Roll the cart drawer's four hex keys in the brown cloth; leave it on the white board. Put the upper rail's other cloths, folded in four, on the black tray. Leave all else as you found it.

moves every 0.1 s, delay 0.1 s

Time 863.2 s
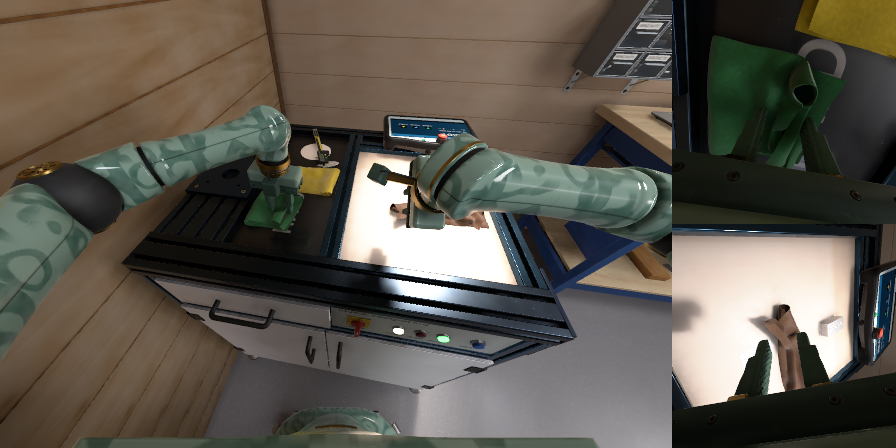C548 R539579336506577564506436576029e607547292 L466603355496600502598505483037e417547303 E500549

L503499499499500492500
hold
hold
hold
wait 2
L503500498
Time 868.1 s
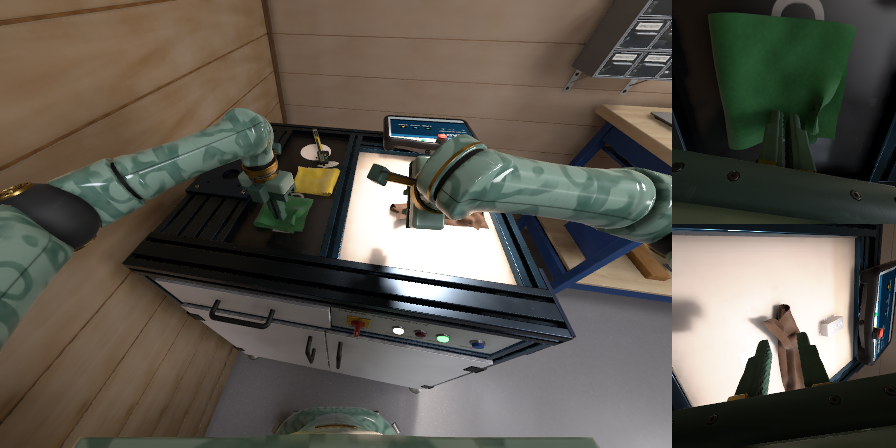C548 R539579336506577564506436576029e607547292 L467603348509600498592491463005e408552299 E500549

L500504499
hold
L500501500
hold
hold
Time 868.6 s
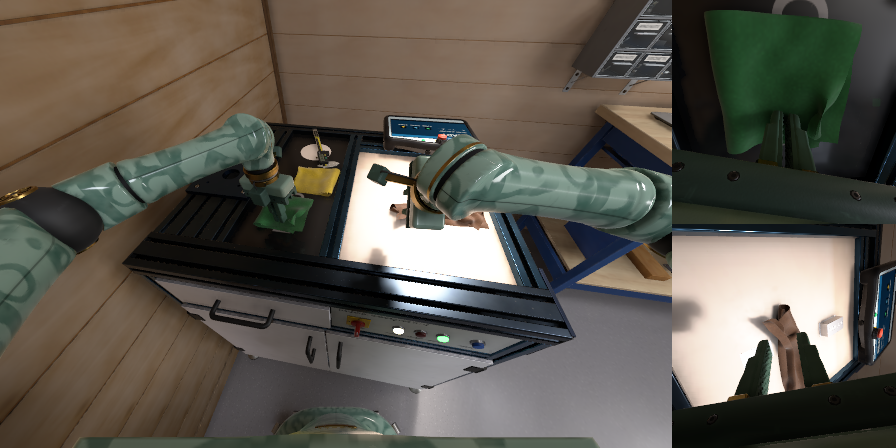C548 R539579336506577564506436576029e607547292 L467605348509600498592491463005e408553299 E500549

L501500499500500500507
L502500499500500500513
L502500499
L502500499500500499506
L503500498
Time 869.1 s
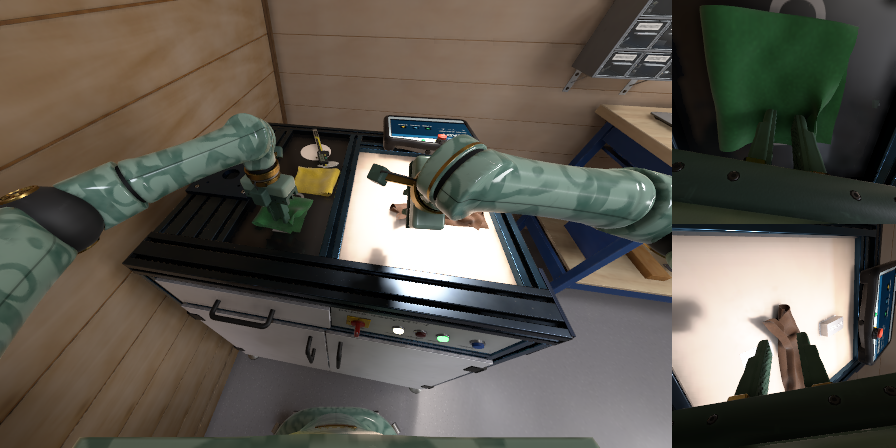C548 R539579336506577564506436576029e607547292 L467605348509600498592491463024e409553299 E500549

L503501498500500500507
hold
L502501499500500500508
L503500499500500500500
L502501499500500501507
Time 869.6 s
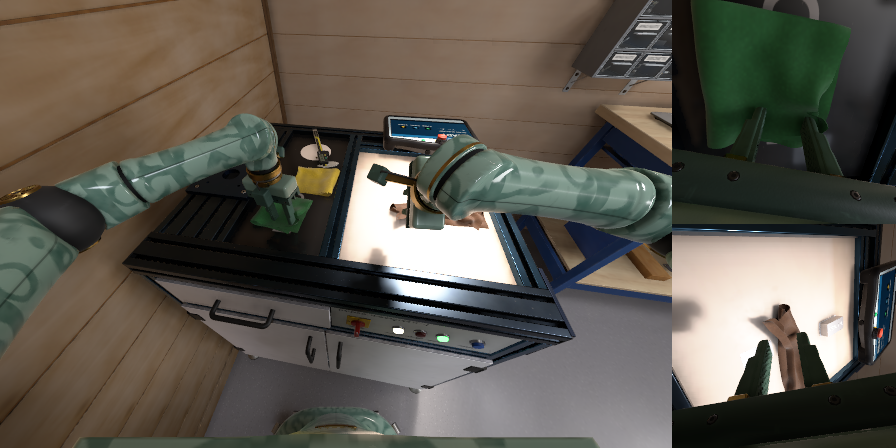C548 R539579336506577564506436576029e607547292 L468605347509600499593492463039e409553300 E500549

L502501498
L502501498501500501507
L502501499
L502501499500500501508
L502500499
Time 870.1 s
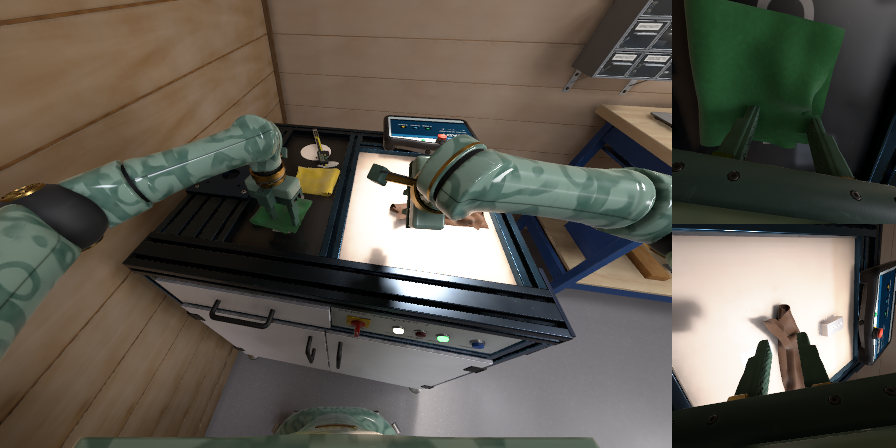C548 R539579336506577564506436576029e607547292 L470605347506600500593494463061e410553300 E500549

L502500499500500500507
hold
L502501499500500501500
hold
L501500499
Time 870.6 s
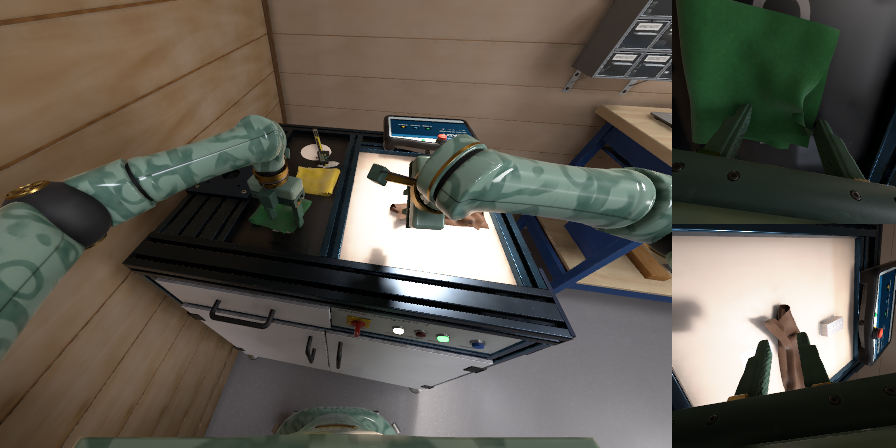C548 R539579336506577564506436576029e607547292 L471605346504600500593496463068e411552301 E500549

hold
hold
L500493500500502499500
L500487500500504499497
L499484500500505499500
L499485501500505499482
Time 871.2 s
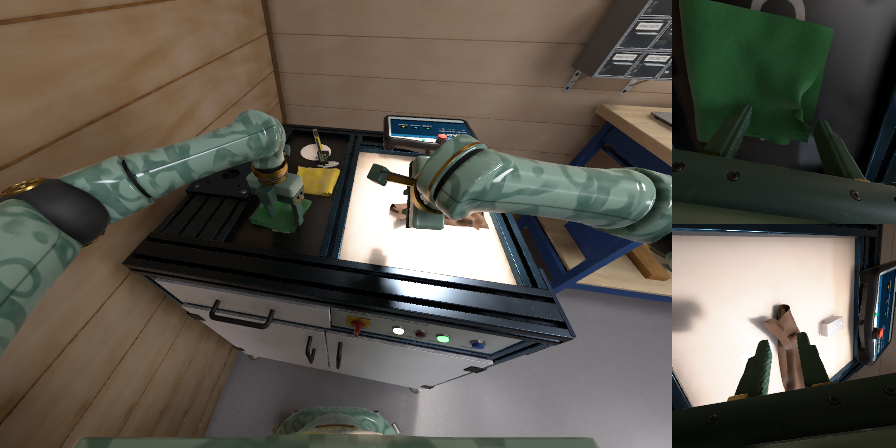C548 R539579336506577564506436576029e607547292 L470602346505600500592495460065e411551301 E500549

L497491506500509500500
L496498510500514500481
L495502512499517499500
L494502513499517499482
L494501513500516500500
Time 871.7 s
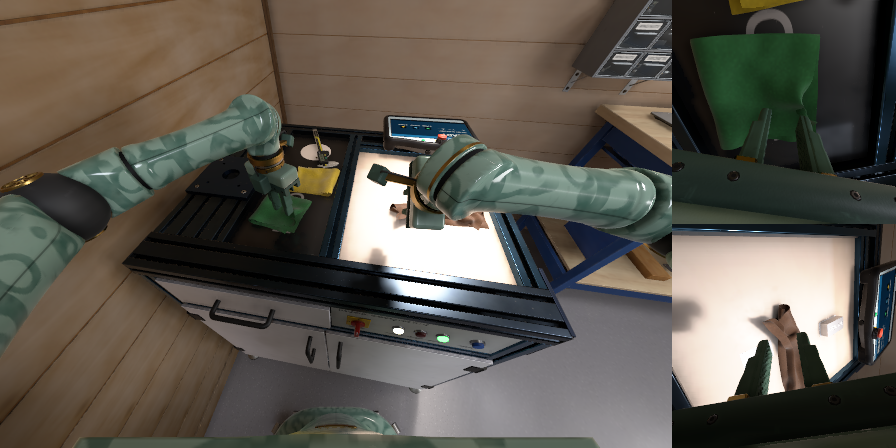C548 R539579336506577564506436576029e607547292 L469598350506600497581494442028e413550302 E500549

L495502511500516500500
L497505507500513500500
L499507504500510500500
L500508502500509500500
L501508501500508499503
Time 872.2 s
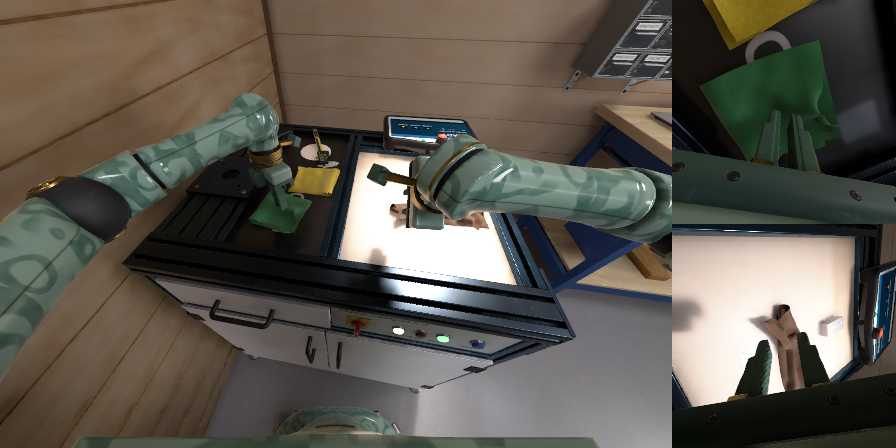C548 R539579336506577564506436576029e607547292 L467601356506600495562492422010e417552303 E500549

L501507501500505500500
L500505500
L500503499
L499503499501499500497
L497502501501497500500
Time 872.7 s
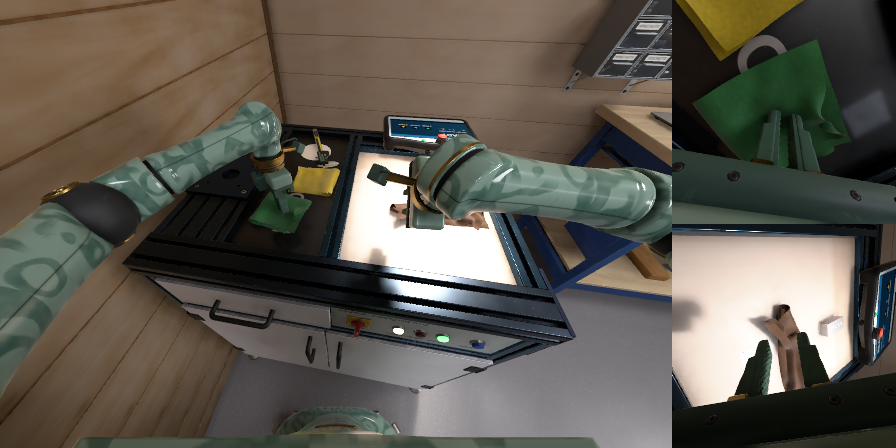C548 R539579336506577564506436576029e607547292 L467604356505600494556492417013e419554303 E500549

L495500502500496499500
L495500503500495500504
L494500503500494500500
L494500502500495500500
L494500502500495500497
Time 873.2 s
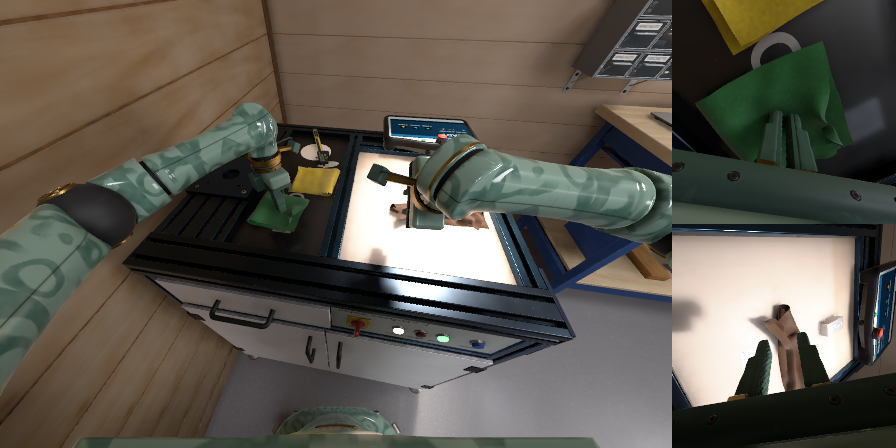C548 R539579336506577564506436576029e607547292 L465605357506600495562492422007e417554302 E500549

hold
L499500500500499500508
hold
hold
hold
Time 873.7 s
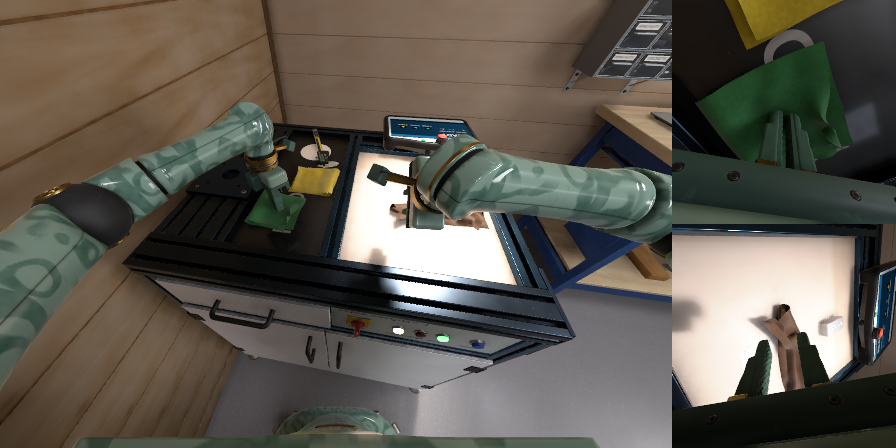C548 R539579336506577564506436576029e607547292 L463605358506600495566492425006e417554302 E500549

hold
L501500498500500500508
L502500497500501500516
L503500496
L503500496500501500508
L503500496
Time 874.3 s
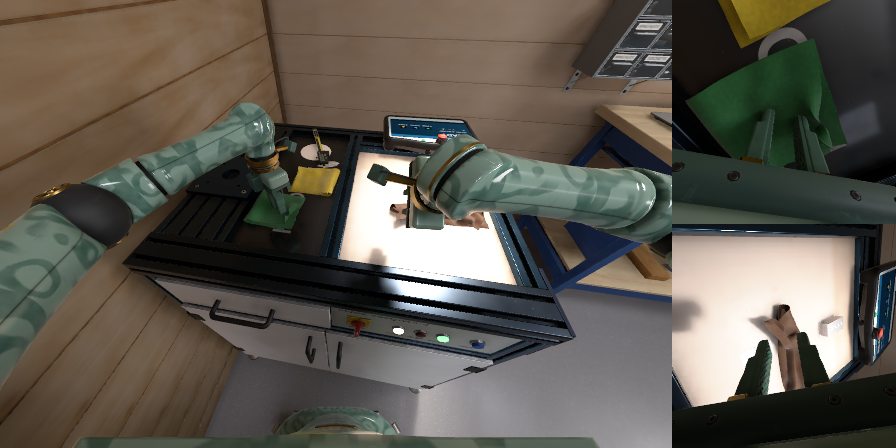C548 R539579336506577564506436576029e607547292 L464605357506600495565492424030e416554302 E500549

L503500496500501500509
L504500496
L503501496501501501509
L503500495e499505499
L503501495501501501508
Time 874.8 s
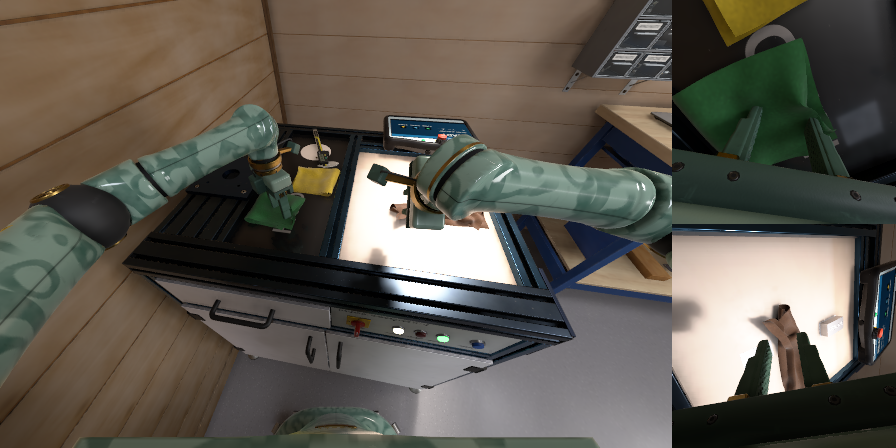C548 R539579336506577564506436576029e607547292 L466605355505600496564494423047e416554302 E500549

L504501496
L503500496501500501508
L503500495501501501500
L503500496501501500508
L503500496
